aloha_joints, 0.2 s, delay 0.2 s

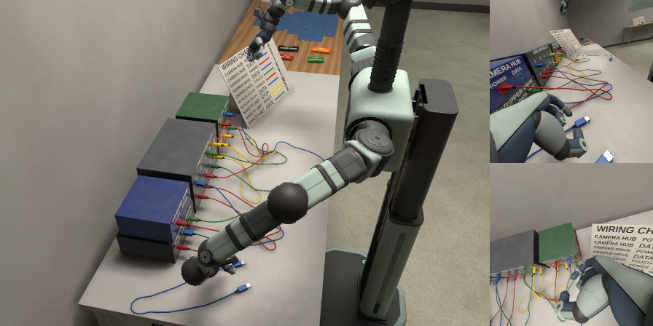R joints 153 62 38 91 63 -43 2, 481 -317 1156, -9 84 -53, 65 -35 -68, 14, tips 14 20 91, 14 58 91, 6 36 62, -8 34 55. L joints 105 56 20 65 12 -76 -99, 395 396 880, -52 -27 -81, -47 89 1, 15, tips 14 -20 91, 14 -59 92, 5 -37 62, -8 -34 56. Torso joints 763. Base. Camera 194 1090 1867, 17 -74 -65, -98 -22 -1
[1.831, 0.976, 0.356, 1.136, 0.201, -1.335, -1.726, 0.18, 0.014, -0.020, 0.091, 0.014, -0.059, 0.092, 0.005, -0.037, 0.062, -0.008, -0.034, 0.056, 2.674, 1.083, 0.672, 1.588, 1.100, -0.750, 0.042, 0.18, 0.014, 0.020, 0.091, 0.014, 0.058, 0.091, 0.006, 0.036, 0.062, -0.008, 0.034, 0.055, 0.763, 0.000, 0.000, 0.000]

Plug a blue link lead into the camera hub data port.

[1.788, 0.977, 0.380, 1.130, 0.183, -1.317, -1.724, 0.18, 0.014, -0.020, 0.091, 0.014, -0.059, 0.091, 0.005, -0.037, 0.062, -0.008, -0.034, 0.056, 2.675, 1.083, 0.672, 1.589, 1.100, -0.750, 0.042, 0.18, 0.014, 0.020, 0.091, 0.014, 0.059, 0.091, 0.006, 0.036, 0.062, -0.008, 0.033, 0.055, 0.763, 0.000, 0.000, 0.000]
